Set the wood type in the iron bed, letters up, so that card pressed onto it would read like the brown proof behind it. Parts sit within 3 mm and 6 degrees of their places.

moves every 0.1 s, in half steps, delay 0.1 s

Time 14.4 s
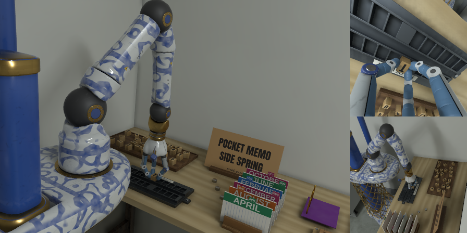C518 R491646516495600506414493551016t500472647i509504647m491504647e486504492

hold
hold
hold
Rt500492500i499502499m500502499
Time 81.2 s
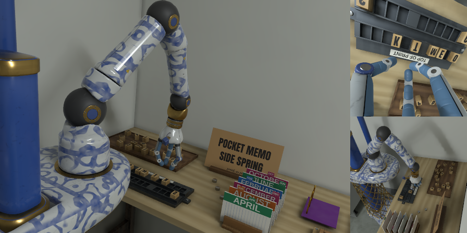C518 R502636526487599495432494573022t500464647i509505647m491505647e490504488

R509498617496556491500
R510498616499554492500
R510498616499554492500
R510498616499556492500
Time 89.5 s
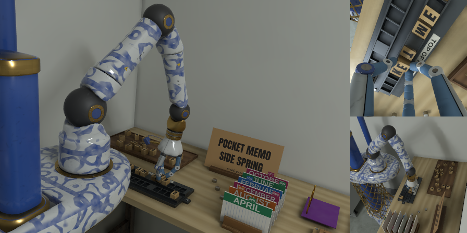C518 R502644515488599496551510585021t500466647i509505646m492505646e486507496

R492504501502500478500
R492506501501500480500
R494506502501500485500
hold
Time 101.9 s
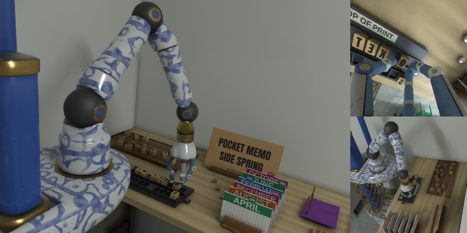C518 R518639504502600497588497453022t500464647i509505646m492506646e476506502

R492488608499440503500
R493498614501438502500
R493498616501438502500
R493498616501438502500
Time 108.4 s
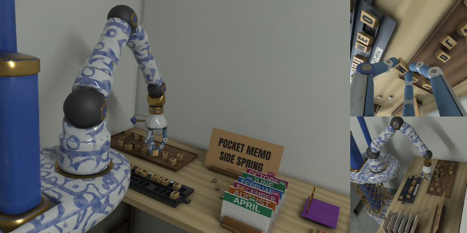C518 R490635552505600492548505587021t500467646i508505646m489506648e457510514

Rm503493497
R500490500t500503500m506493496
R501474502
R506466517502500499500
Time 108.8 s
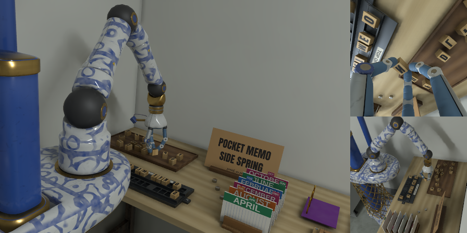C518 R490634552505600492548505587021t500465646i508505646m489504646e457510514

R517468538506500500500
R527488565510500498500
R534514583513500499500
R538532593513500499500
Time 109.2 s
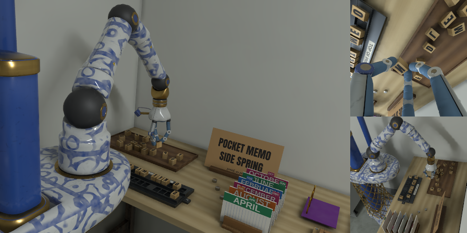C518 R494629562506600497548500588021t500465647i508505646m491504646e458509514

R540538594515498499500
R535546585515498499500
R529554575515500499500
R522552552510500498500
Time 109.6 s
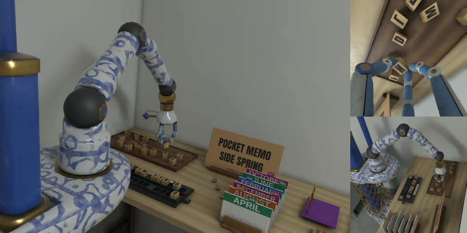C518 R501638581506600505548493587021t500465647i508505646m491504646e464522522

R511544528
R504530509
R501516502
R500508500
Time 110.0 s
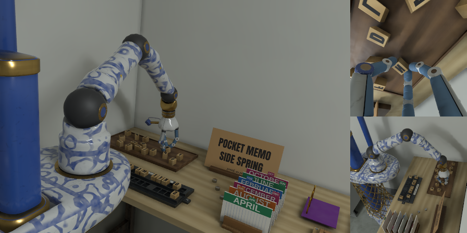C518 R503646587506599508548490587021t500465647i508505646m491504646e467532527

hold
hold
Rt500495500m501500500
Rt500491500m501500500
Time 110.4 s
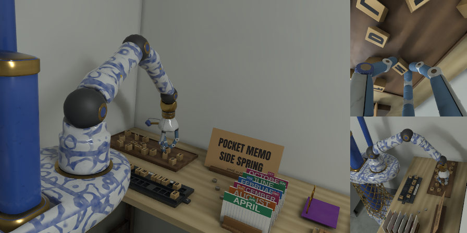C518 R503647587506599508548490587021t500465647i508505646m491504646e468532527

Rt500490500m500499500
Rt500492500m499500500
Rt500499500
Rt500502500
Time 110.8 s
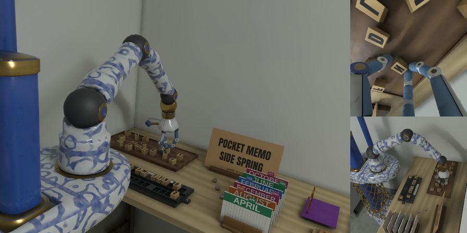C518 R503647587506599508548489587028t500454647i508505646m491504646e468532527

Rm500501501
hold
Rt500501500
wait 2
R503496501
R503494503
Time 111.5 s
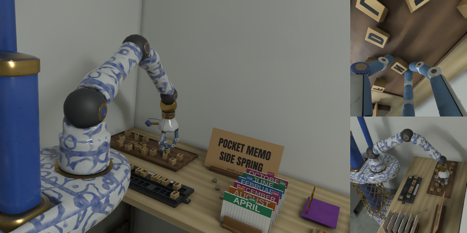C518 R503647587506599508548489587026t500457647i508505646m491505647e468532527

R503484503
R501474502500502500500
R500462500497516503500
R503460497495532508500
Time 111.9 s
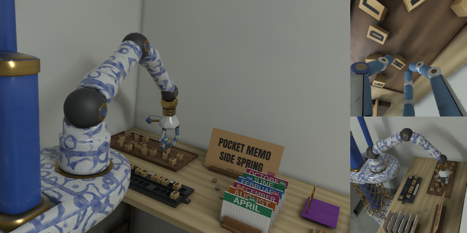C518 R504643587506599508549490586026t500457647i508505646m491505647e467531526

R511466496493542509500
R519478493493542509500
R513494495492534507500
R507506497495522504500
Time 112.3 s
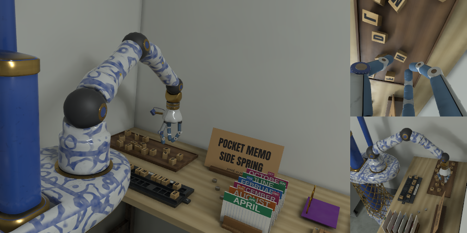C518 R506637586502600502572497569026t500457647i508505646m491505647e467531526

R502508499497510503500
hold
R500502500500500500500
hold
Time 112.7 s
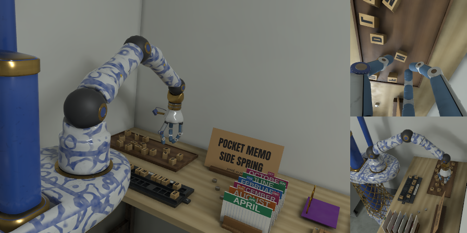C518 R507638586500600500577500564026t500457647i508505646m491505647e469533527

R499500498
R497498499500492500500
R495500498500484500500
R495500498500482500500
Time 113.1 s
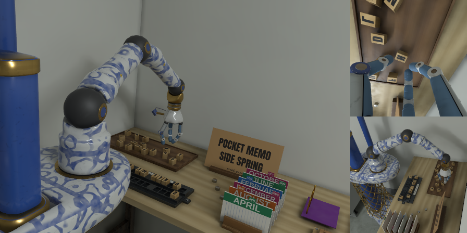C518 R506638586500600500574500567026t500457647i508505646m491505647e468533527

R495500498500482500500
hold
R497500499500496500500
hold
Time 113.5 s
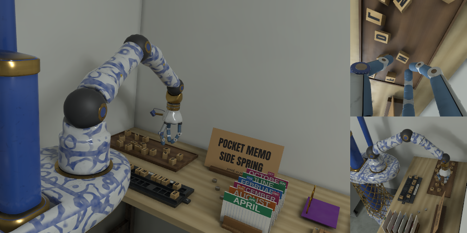C518 R505638585500600500567500574026t500457647i508505646m491505647e469532527

R500498500
R500500500
R500510500
R500522500500498500500
R500528500
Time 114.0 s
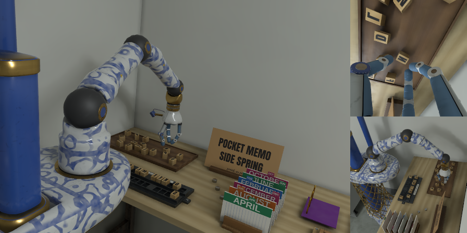C518 R505640585500600500567500574026t500457647i508505646m491505647e469533527

R500530500
R500526500
R500520500
R500514500
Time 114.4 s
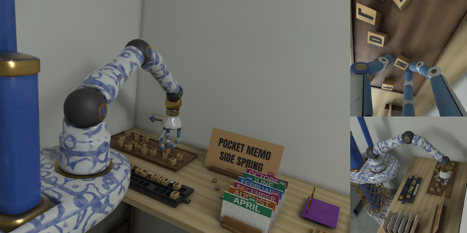C518 R505645585500600500567500575026t500457647i508505646m491505647e470536528

R500508500
hold
hold
hold
Rt500509500
